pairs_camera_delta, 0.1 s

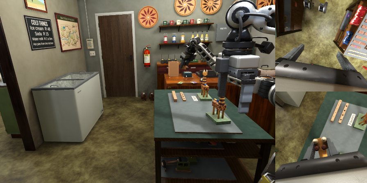R 351 -194 1312, -20 70 68, 88 -18 44, 37. L 253 22 462, 5 95 30, -4 30 -95, 110. Base. Camera 635, -5 -95 -30

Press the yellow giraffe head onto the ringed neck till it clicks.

R: position x=+17 y=+20 z=-6 rotation rx=+0.0 ry=+1.9 rz=+0.8 grip=-11 | L: position x=+0 y=+0 z=+0 | base forward=+0 left=+0 turn_left=+0.0
